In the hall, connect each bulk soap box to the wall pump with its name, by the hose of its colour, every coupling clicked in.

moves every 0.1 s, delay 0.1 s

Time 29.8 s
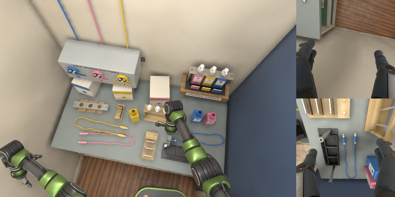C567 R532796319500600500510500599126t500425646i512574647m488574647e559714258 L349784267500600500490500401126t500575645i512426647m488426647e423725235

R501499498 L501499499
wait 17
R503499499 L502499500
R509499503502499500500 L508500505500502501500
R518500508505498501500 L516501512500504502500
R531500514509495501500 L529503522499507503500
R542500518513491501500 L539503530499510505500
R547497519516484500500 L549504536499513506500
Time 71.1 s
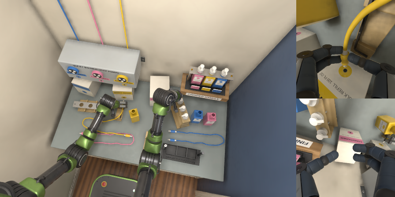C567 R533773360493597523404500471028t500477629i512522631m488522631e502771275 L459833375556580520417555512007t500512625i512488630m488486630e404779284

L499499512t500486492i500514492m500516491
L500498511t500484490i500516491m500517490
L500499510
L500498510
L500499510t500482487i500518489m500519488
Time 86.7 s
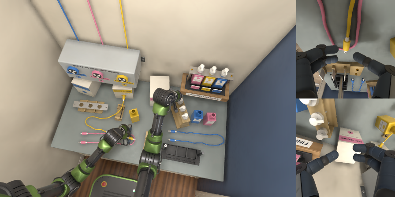C567 R533773360493597523404500471028t500477629i512522631m488522631e502771275 L471832318524597490529503596028t500523629i512478630m488478631e392796248

L499525497
L499521497500501499500
L499516497
L498510497500503500500
L498505497500504500500
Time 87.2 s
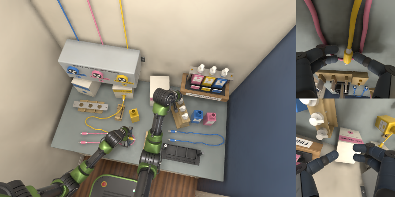C567 R533773360493597523404500471028t500477629i512522631m488522631e502771275 L471842317525596488531504595028t500523629i512478630m488478631e391796246

hold
hold
hold
L500502499t500496500i500504500m500504500
L499503499m500505500
L499504499t500496500i500504500m500505500
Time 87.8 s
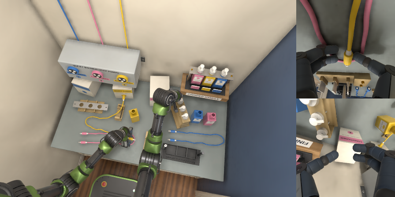C567 R533773360493597523404500471028t500477629i512522631m488522631e502771275 L471843317524596488534504594025t500522629i512480630m488479631e390796246

L499505499t500496501i500504501m500505500
Lt500496501i500504501m500505500
L499505499t500496501m500505500
Lt500501501i500504501m500501500
Li500504501m500499500
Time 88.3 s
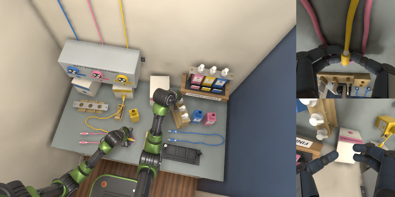C567 R533773360493597523404500471028t500477629i512522631m488522631e502771275 L471843317524596488534504594016t500517629i512482630m488485631e391796246

hold
Li500504500
hold
Li500504500
L499501499t500500501i500500501m500501499
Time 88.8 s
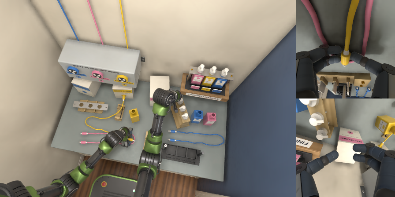C567 R533773360493597523404500471028t500477629i512522631m488522631e502771275 L470843317524596488534504594017t500517629i512483630m488484631e391796246

L499495499t500490494i500507497m500509495
L499489499t500481486i500515492m500516490
L500482500t500475479i500520488m500521487
L500477499t500481486i500515492m500518490
L499475499t500486491i500512494m500516492
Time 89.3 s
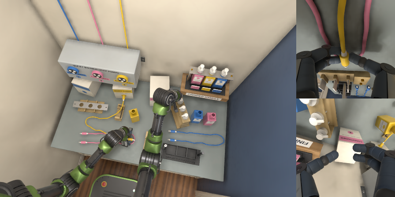C567 R533773361493597523404500471028t500477629i512522631m488522631e502771275 L470840317524596487534504594009t500512625i512487628m488486629e391796246

L499476499t500487493i500511495m500516493
L499480499m500516492
L500487499
hold
hold
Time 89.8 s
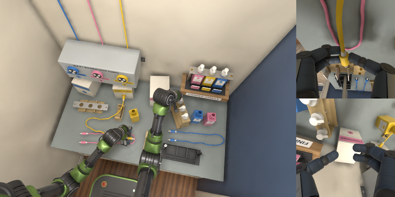C567 R533773360493597523404500471028t500477629i512522631m488522631e502771275 L470831317524596487534504594009t500512625i512487629m488485630e392796247

L499499499
hold
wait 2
L499490500500499500500
L499479501500497499500
L499464504499492498500
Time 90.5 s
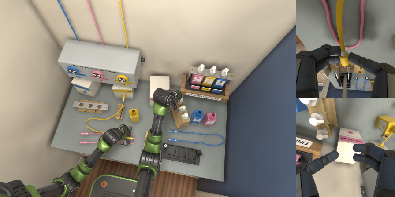C567 R533773360493597523404500471028t500477629i512522631m488522631e502771275 L470828317525596487533504594009t500512625i512487629m488485630e392796248

L498454507498487497500
L496445514497482496500
L494442521496478496500
L492444529496474496500
L491450535495471496500
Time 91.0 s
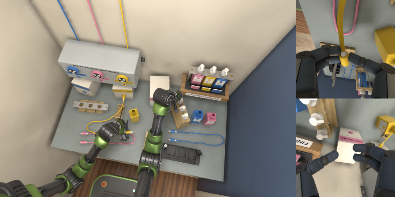C567 R533773360493597523404500471028t500477629i512522631m488522631e502771275 L469808323532594490510507599009t500512625i512487629m488485630e396794253

L490460539495470496500t500486491i500512493
L490469541495469496500
L490479542495469497500
L490485543494469497500
L490490543494469497500
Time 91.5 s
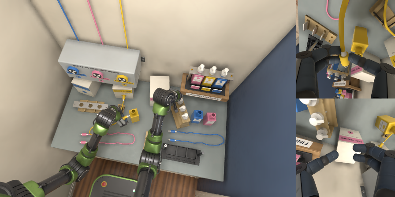C567 R533773360493597523404500471028t500477629i512522631m488522631e502771275 L466793341540592500465515592009t500512625i512487629m488485630e405788267

L490492542494469497500
L490493542495469497500
L491493541495469497500
L492493541496469497500
L495493539496471497500
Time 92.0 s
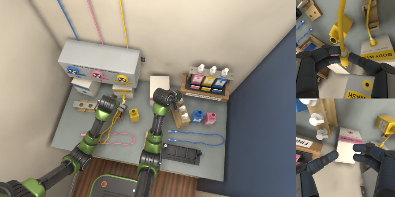C567 R533773360493597523404500471028t500477629i512522631m488522631e502771275 L462789362542590513425526561009t500512625i512487629m488485630e411778282

L497494534497475498500
L500495528498480498500
L502497522499487499500
L503498518
L501499511
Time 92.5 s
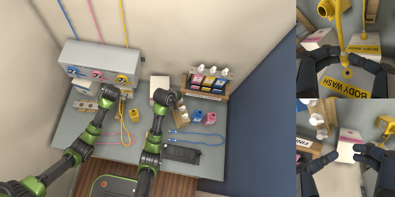C567 R533773360493597523404500471028t500477629i512522631m488522631e502771275 L462788375540589521412530537009t500512625i512487629m488485630e414771290

L500499505
hold
hold
hold
hold
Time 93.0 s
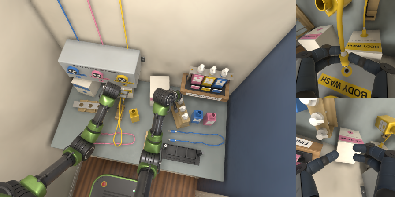C567 R533773360493597523404500471028t500477629i512522631m488522631e502771275 L463788377539589521412530537009t500512625i512487629m488485630e415769292

hold
L499498499
hold
hold
hold
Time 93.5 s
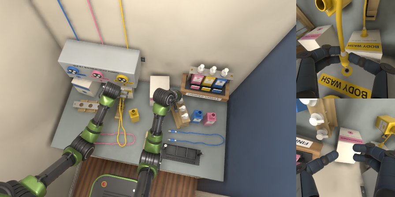C567 R533773360493597523404500471028t500477629i512522631m488522631e502771275 L463788377539589521412530537009t500512625i512487629m488485630e415769292

hold
hold
L499499504499500500500
L500499509
L500499513
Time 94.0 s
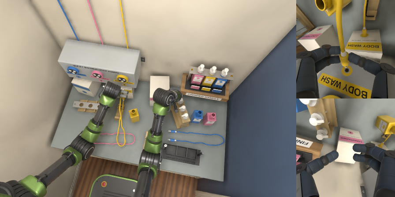C567 R533773360493597523404500471028t500477629i512522631m488522631e502771275 L463787378539590521412530537009t500512625i512487629m488485630e415767293

L501499512499500500500
L501499511
L501498509
L501499509
L501498509
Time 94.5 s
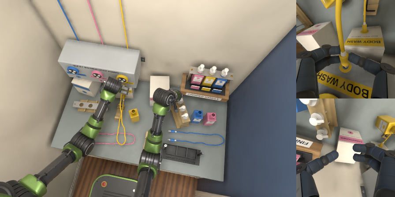C567 R533773360493597523404500471028t500477629i512522631m488522631e502771275 L464787384539590520412530536009t500512625i512487629m488485630e416763296

L501499509
L501499510t500484489i500514492m500518490
L501499513t500482487i500516490m500520488
L501499512t500480485i500518489m500522487
L500498511
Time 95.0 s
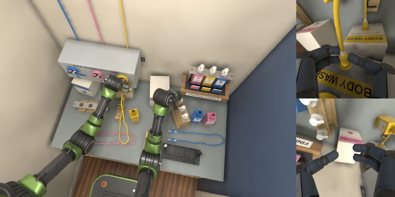C567 R533773360493597523404500471028t500477629i512522631m488522631e502771275 L465788386539590519412530537008t500511625i512487629m488485630e417761298

L500498510501499499500
hold
hold
hold
hold
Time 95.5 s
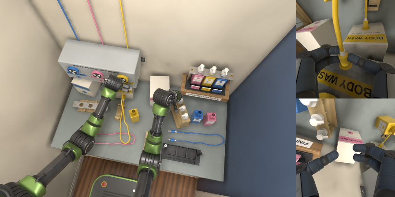C567 R533773360493597523404500471028t500477629i512522631m488522631e502771275 L465788386540590520412531536008t500510624i512486629m488485630e417760299

L499497506
L498497504
L497498504
hold
L497497507
L498497509
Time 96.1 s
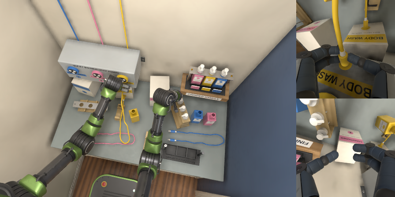C567 R533773360493597523404500471028t500477629i512522631m488522631e502771275 L465788386540589520412531537008t500510624i512487629m488485630e416761298

hold
hold
L498498509
hold
hold
L498498512
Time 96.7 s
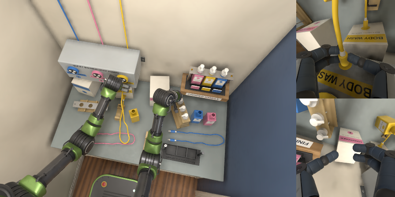C567 R533773360493597523404500471028t500477629i512522631m488522631e502771275 L465788386540590520412531537008t500510624i512486629m488485630e416760299

L499498514
hold
hold
hold
hold
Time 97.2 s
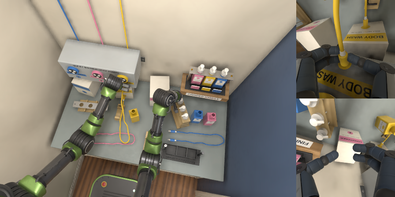C567 R533773360493597523404500471028t500477629i512522631m488522631e502771275 L465788387540590520412531537008t500510624i512486629m488485630e417760299

L498496507
L497496504
L497497500
L496497497
L496497497
hold
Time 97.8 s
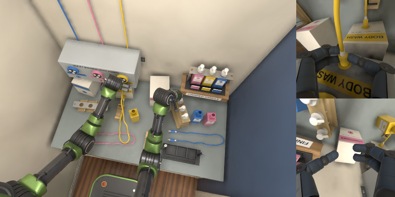C567 R533774361493597523404500471028t500477629i512522631m488522631e502771275 L465788387540589521412531537008t500510624i512487629m488485631e416761298

hold
hold
hold
Lt500482487
Lt500488492i500512492m500516490
Lt500501501i500501498m500504497
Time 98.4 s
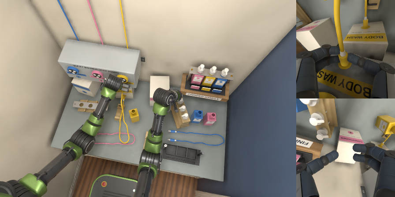C567 R533773360493597523404500471028t500477629i512522631m488522631e502771275 L464788387540589520412531537008t500510624i512487630m488485631e416761298

Lt500511505i500492501m500495500
Lt500513505i500491501m500493499
Lt500513504i500491500m500493499
Lt500505501i500496500
L499499499i500499500m500499500
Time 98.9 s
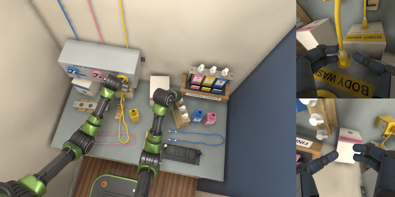C567 R532773360493597523404500471028t500477629i512522631m488522631e502771275 L464787387540589520412531536030t500524630i512477630m488477630e416761298

R498499499 Lt500499500
R492501497500498500500 Lt500499500
R482504494500496500500 L499498498
R467509490499493500500 L496494495
R455513487499491501500 L493488491
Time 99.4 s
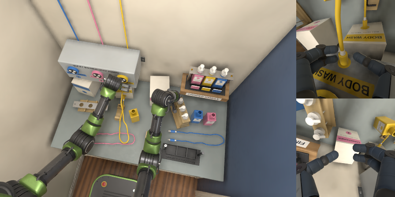C567 R527775359492597522405500467028t500477629i512522631m488522631e500773273 L464787386540590520412531536029t500523629i512478630m488477630e416761298

R445516485499489501500 L489481487
R441517483499488501500 L486476485
R439518482499487501500 L482468484503502499500
R439518481499487501500 L478461484506503498500
R439518481499486502500 L472453489509504497500
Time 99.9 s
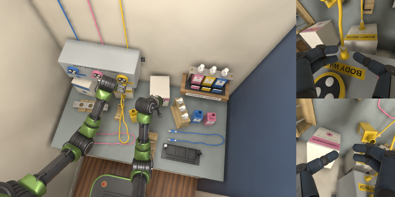C567 R505782353488597520412499453028t500477629i512522631m488522631e492779267 L458777381540589522413531538029t500523629i512478630m488477630e414764297

R440517480499486502500 L468448494510504496500
R440518480499486502500 L464446500511504496500
R440518479499487501500 L464446504512504497500
R440519479499486501500 L463446506513503497500
R441518479499486502500 L464446507513503497500
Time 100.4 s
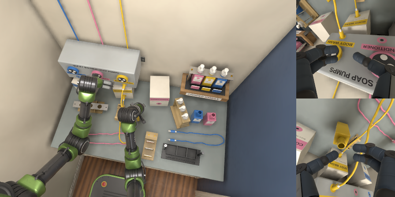C567 R475791344483597515425497434028t500477629i512522631m488522631e481787255 L442752381547581535417528548029t500523629i512478630m488477630e407765299

R441518478499486502500 L464446507513503497500
R441518477499486502500 L463445507513503497500
R441518477500486502500 L463445506513503498500
R442518477500485502500 L463446506513502498500
R442518477500485502500 L464446505513502498500
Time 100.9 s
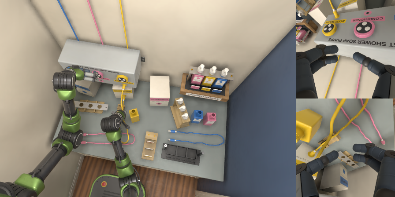C567 R449799335478597510441494419028t500477629i512522631m488522631e474790246 L426728385552571548420521557029t500523629i512478630m488477630e399759307

R442518476500485502500 L464446504513502498500
R442518476501485502500 L464446504513502499500
R442519476501485502500 L464446504513502499500
R442519476501484502500 L464446503513502499500
R443519476501484502500 L464446503513502499500
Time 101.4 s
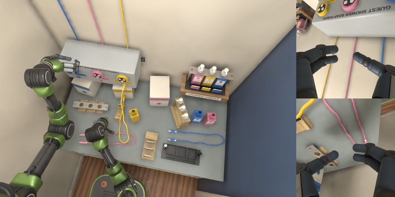C567 R425807326474597505459494409028t500477629i512522631m488522631e470792240 L412707388555560557422512562029t500523629i512478630m488477630e391752313

R444521475501484503500 L465448502513501499500
R445523475502484503500 L468452502512501499500
R448527476502483502500 L475461501510501500500
R453531478502482501500 L482471500508501500500
R465535483501484500500 L491484499
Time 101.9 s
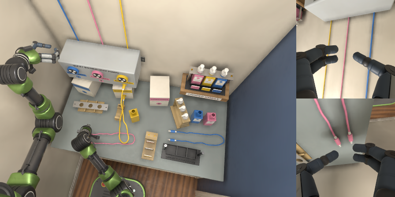C567 R400817316472596500484495401028t500477629i512522631m488522631e466792236 L397686390557549566424502565029t500523629i512478630m488477630e380742320

R478536489501487499500 L497492499
R490532494
R498525498
R501515499
hold
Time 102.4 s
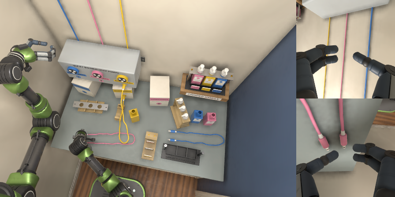C567 R393832312473596497498496400028t500477629i512522631m488522631e465793234 L396683390558547567424500565029t500523629i512478630m488477630e377740321

hold
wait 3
L503499498
R501499499
hold
L502499498
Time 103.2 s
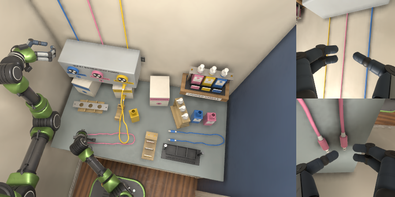C567 R393832312473596497498496400028t500477629i512522631m488522631e465793233 L396683390558547567424500565029t500523629i512478630m488477630e378740321

hold
hold
R504506499500501501500
R507513500500503501500
R508520500500503501500
R506521500501503501500
